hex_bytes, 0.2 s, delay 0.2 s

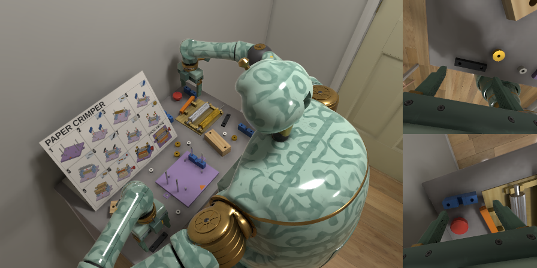R -40 939 1021, 1 100 -1, 72 -1 -69, 86. L -134 940 353, 15 98 -13, 63 0 78, 87. Base. Camera 996, 1 78 63, 100 -1 0

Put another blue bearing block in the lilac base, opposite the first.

80D7FC7FF800800800379800800800800800800358800800800
